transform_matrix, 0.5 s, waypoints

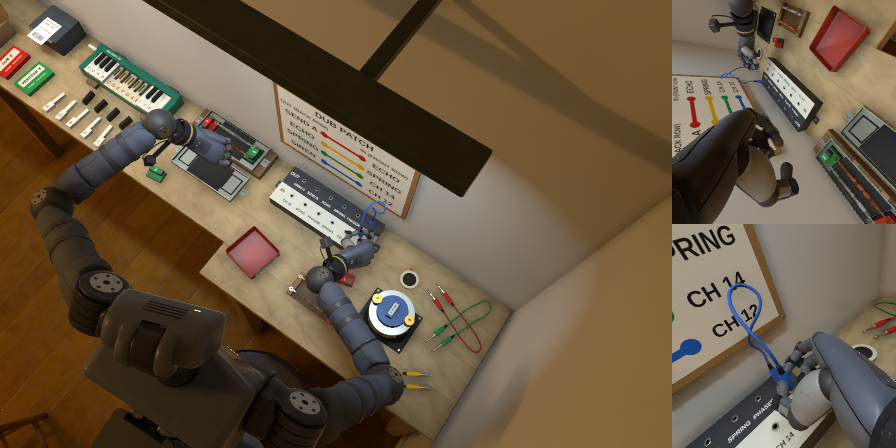R 609 -90 103, 75 37 -55, 49 -87 7, 1, tips 18 35 105, 19 57 108, 6 45 62, -10 43 56, -22 42 51. L 571 334 238, 57 12 -81, 10 97 22, 13, tips 17 -27 107, 17 -67 107, 6 -44 74, -10 -40 66, -21 -39 59. Base. Camera 53 -301 1647, 32 17 -93, 51 -86 2
right matrix: 0.453 0.486 0.748 0.609 0.319 -0.871 0.373 -0.090 0.833 0.069 -0.549 0.103; gripper: 0.001; thumb: 0.018 0.035 0.105; index: 0.019 0.057 0.108; middle: 0.006 0.045 0.062; ring: -0.010 0.043 0.056; little: -0.022 0.042 0.051
left matrix: -0.814 0.104 0.571 0.571 0.211 0.970 0.125 0.334 -0.541 0.222 -0.811 0.238; gripper: 0.013; thumb: 0.017 -0.027 0.107; index: 0.017 -0.067 0.107; middle: 0.006 -0.044 0.074; ring: -0.010 -0.040 0.066; little: -0.021 -0.039 0.059
base: 0.000 0.000 0.000

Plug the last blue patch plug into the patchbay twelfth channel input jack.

right matrix: 0.430 0.485 0.762 0.611 0.286 -0.873 0.394 -0.090 0.856 0.048 -0.514 0.091; thumb: 0.019 0.049 0.098; index: 0.022 0.041 0.097; middle: 0.007 0.045 0.062; ring: -0.010 0.043 0.055; little: -0.021 0.041 0.051
left middle: 0.006 -0.044 0.072; ring: -0.010 -0.040 0.065; little: -0.021 -0.039 0.058
